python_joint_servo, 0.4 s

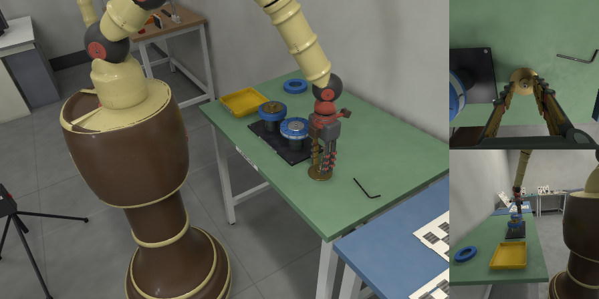R joints 24 49 18 84 0 29 140, 614 -257 41, 0 0 -100, 28 -96 0, 44. Torso joints 386. Base. Camera 220 -1014 782, 9 78 -62, 97 -20 -11
arm.servo_j([0.414, 0.859, 0.308, 1.461, -0.008, 0.505, 2.449])
arm.gripper.move(0.044)
torso.move(0.386)
base.move(0.000, 0.000, 0.000)

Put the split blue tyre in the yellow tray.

arm.servo_j([0.414, 0.733, 0.288, 1.526, -0.006, 0.584, 2.447])
arm.gripper.move(0.094)
